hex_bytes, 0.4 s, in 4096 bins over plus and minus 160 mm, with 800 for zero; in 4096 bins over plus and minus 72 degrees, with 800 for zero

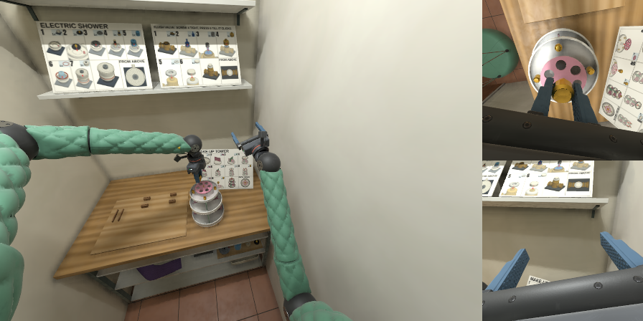R 20 320 664, -41 -24 88, 90 -26 34, 110. L -222 582 631, 0 100 0, 16 0 99, 29. Base. Camera 1714, 0 59 81, 100 0 0

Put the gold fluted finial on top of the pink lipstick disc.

8027F880480080080000079F8228DF7F68037E2FF6800800800
